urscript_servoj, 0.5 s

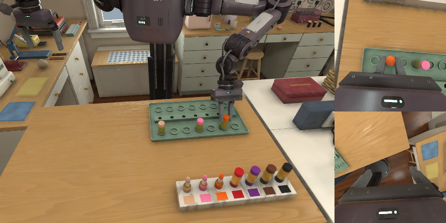R joints -16 140 24 106 -73 45 132, 445 -322 1184, 0 0 -100, 0 -100 0, 110. L joints 103 87 -120 124 -56 -31 -44, 446 375 944, 46 14 -88, 29 -96 0, 25. Torso joints 770. Base. Camera 1072 242 1500, -74 -13 -66, -18 98 1
servoj([-0.2850, 2.4471, 0.4255, 1.8535, -1.2693, 0.7861, 2.3039]) # right
rq_move(0) # right
servoj([1.8019, 1.5233, -2.0870, 2.1728, -0.9790, -0.5385, -0.7651]) # left
rq_move(198) # left
set_torso([0.770])
set_base([0.000, 0.000, 0.0000])

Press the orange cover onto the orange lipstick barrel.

servoj([-0.2824, 2.4465, 0.4253, 1.8549, -1.2706, 0.7867, 2.3035]) # right
servoj([1.8883, 1.2154, -2.0377, 1.8926, -1.0728, -0.3566, -0.6633]) # left
rq_move(255) # left
set_base([0.000, 0.000, 0.0001])
